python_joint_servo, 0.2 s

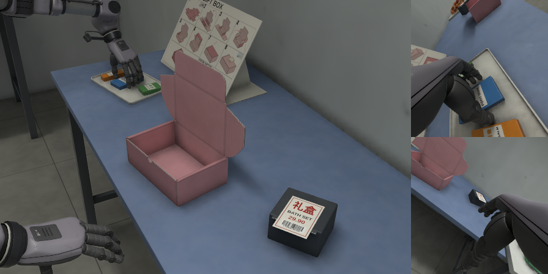R joints -13 59 134 56 -46 3, 449 -300 172, 25 18 -95, 78 55 31, 96, tips 15 -12 123, 26 105 125, 5 106 125, -16 106 122, -40 102 103. L joints -6 71 56 116 -69 -89, 318 689 22, 0 0 -100, -73 68 0, 75, tips 15 -2 124, 25 -92 126, 5 -92 125, -15 -92 122, -37 -88 109. Torso joints 419. Base. Camera 685 -872 802, -4 84 -54, 100 5 0
right.servo_j([-0.224, 1.032, 2.332, 0.982, -0.797, 0.046])
right.gripper.move(0.096)
right.move_thumb(0.015, -0.012, 0.123)
right.move_index(0.026, 0.105, 0.125)
right.move_middle(0.005, 0.106, 0.125)
right.move_ring(-0.016, 0.106, 0.122)
right.move_little(-0.040, 0.102, 0.103)
left.servo_j([-0.106, 1.235, 0.972, 2.025, -1.210, -1.553])
left.gripper.move(0.075)
left.move_thumb(0.015, -0.002, 0.124)
left.move_index(0.025, -0.092, 0.126)
left.move_middle(0.005, -0.092, 0.125)
left.move_ring(-0.015, -0.092, 0.122)
left.move_little(-0.037, -0.088, 0.109)
torso.move(0.419)
base.move(0.000, 0.000, 0.000)

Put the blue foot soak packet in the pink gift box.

right.servo_j([-0.225, 1.031, 2.332, 0.981, -0.797, 0.046])
left.servo_j([-0.095, 1.225, 0.962, 2.012, -1.215, -1.557])
left.move_index(0.025, -0.091, 0.126)
left.move_little(-0.037, -0.092, 0.108)
